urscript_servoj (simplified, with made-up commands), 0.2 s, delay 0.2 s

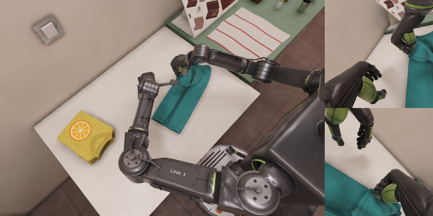R joints 45 13 -43 81 25 -76 24, 585 -59 51, -6 -1 -100, 96 27 -6, 0, tips 15 39 125, 21 51 126, 4 49 126, -13 47 122, -27 49 109. L joints 78 35 -93 85 62 -41 31, 600 106 88, 5 -4 -100, -86 50 -7, 36, tips 15 -22 124, 21 -72 125, 4 -72 125, -13 -73 121, -28 -75 109. Torso joints 434. Base. Camera 168 379 942, 34 -25 -91, -67 -74 -4
right: servoj([0.7856, 0.2203, -0.7484, 1.4083, 0.4317, -1.3281, 0.4261])
right: rq_move(255)
right: set_thumb([0.015, 0.039, 0.125])
right: set_index([0.021, 0.051, 0.126])
right: set_middle([0.004, 0.049, 0.126])
right: set_ring([-0.013, 0.047, 0.122])
right: set_little([-0.027, 0.049, 0.109])
left: servoj([1.3667, 0.6176, -1.6297, 1.4778, 1.0735, -0.7241, 0.5425])
left: rq_move(161)
left: set_thumb([0.015, -0.022, 0.124])
left: set_index([0.021, -0.072, 0.125])
left: set_middle([0.004, -0.072, 0.125])
left: set_ring([-0.013, -0.073, 0.121])
left: set_little([-0.028, -0.075, 0.109])
set_torso([0.434])
set_base([0.000, 0.000, 0.0000])

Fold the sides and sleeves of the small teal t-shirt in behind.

right: servoj([0.7086, 0.3211, -0.7206, 1.6285, 0.4394, -1.3128, 0.4205])
right: set_thumb([0.017, 0.056, 0.120])
right: set_index([0.020, 0.042, 0.123])
right: set_middle([0.005, 0.045, 0.124])
right: set_little([-0.027, 0.050, 0.109])
left: set_little([-0.028, -0.074, 0.109])
set_base([0.000, 0.000, -0.0005])
